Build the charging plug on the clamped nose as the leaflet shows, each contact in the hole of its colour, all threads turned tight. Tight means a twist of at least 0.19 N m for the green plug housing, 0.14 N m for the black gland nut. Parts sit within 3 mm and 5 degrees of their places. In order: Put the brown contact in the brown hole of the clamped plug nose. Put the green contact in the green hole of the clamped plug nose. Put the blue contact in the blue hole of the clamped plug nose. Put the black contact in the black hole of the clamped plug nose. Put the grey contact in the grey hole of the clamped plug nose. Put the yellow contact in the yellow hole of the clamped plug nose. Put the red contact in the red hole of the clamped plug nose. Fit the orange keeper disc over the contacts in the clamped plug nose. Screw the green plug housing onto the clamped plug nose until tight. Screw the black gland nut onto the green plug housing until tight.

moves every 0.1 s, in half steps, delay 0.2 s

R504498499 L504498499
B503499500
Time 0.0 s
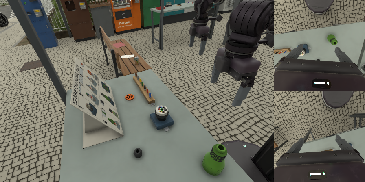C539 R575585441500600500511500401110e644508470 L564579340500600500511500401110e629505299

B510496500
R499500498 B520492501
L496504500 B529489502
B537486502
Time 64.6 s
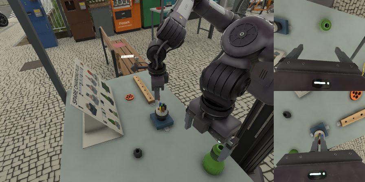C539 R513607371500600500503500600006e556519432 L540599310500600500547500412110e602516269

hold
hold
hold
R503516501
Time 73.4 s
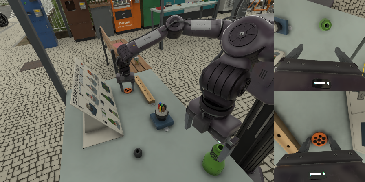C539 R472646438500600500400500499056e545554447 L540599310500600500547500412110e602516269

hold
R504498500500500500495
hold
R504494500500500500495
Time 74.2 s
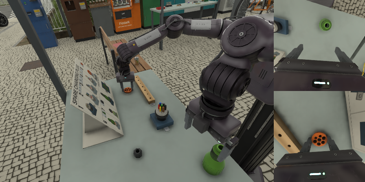C539 R472642438500600500400500502052e546550448 L540599310500600500547500412110e602516269

R538424455500544500500
R548442438500546500500
R557460426499548498500e511470506
R559476421499548498500e509470496
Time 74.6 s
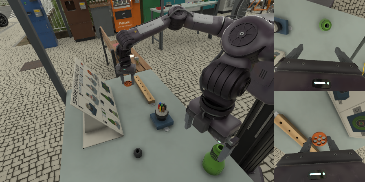C539 R478626430499600500405499531052e549541453 L540599310500600500547500412110e602516269

R560482418500546500500e506472489
R562482417500546500500e505474485
R562484417499548498500e504474477
R560484418499548498500e502480473
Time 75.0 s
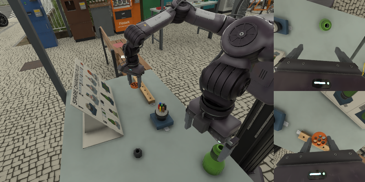C539 R490620412499600500422499563052e552534453 L540599310500600500547500412110e602516269

R561484420500548500500e501480470
R561484420500548500500e499484466
R560484418498548501500e501480459
R558484419498546501500e501482454
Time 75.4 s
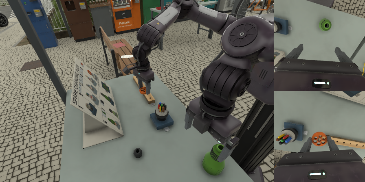C539 R503617394500600501449499586052e552529447 L540599310500600500547500412110e602516269

R556484424499544498500e502482452
R554488429499542498500e499490455
R540504450500536500500e493506466
R524520473500526500500e489518478
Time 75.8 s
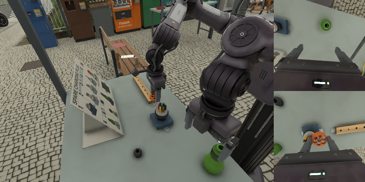C539 R515614376500600500481500598052e553525438 L540599310500600500547500412110e602516269

R509518490498514501500
R504506499
hold
hold
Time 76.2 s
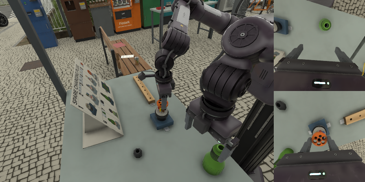C539 R520617370500600500497500600052e552527436 L540599310500600500547500412110e602516269

hold
hold
R500498504
R498498505
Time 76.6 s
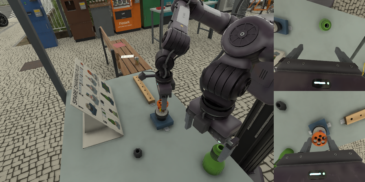C539 R520617370499600500497500600052e552527436 L540599310500600500547500412110e602516269

hold
hold
hold
R503502501
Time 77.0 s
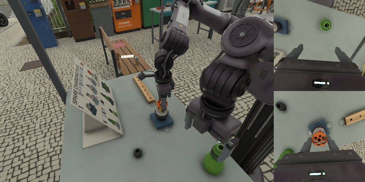C539 R519616371500600500497500600052e552527436 L540599310500600500547500412110e602516269

R501504502
R501508502
R503510503
R503514503
R501518504
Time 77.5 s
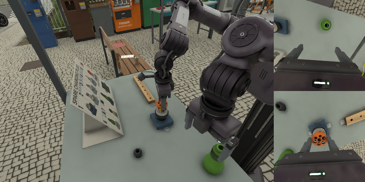C539 R519618371500600500497500600052e551528436 L540599310500600500547500412110e602516269

R501520502
R503520501
R503514501
R503508503
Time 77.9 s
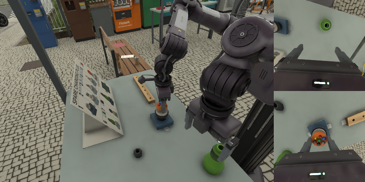C539 R519622371500600500497500600052e550530436 L540599310500600500547500412110e602516269

R501504504
hold
hold
R503498501
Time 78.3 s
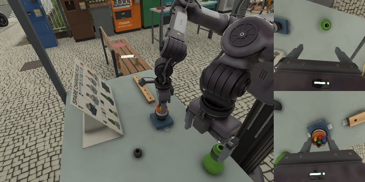C539 R519624371500600500497500600052e550531436 L540599310500600500547500412110e602516269

hold
hold
R503498501500500500520 L503498503500500500465
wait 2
R501500504
hold
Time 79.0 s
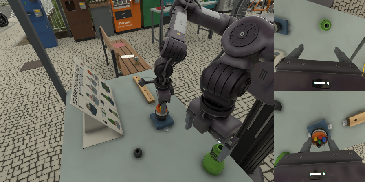C539 R519624370500600500497500600052e550531435 L540599310500600500547500412092e602516269

hold
R503484501 L515506505500508500500
R503456501 L542516507500522500500
R507442519500506500500e516468513 L566524508500534500500
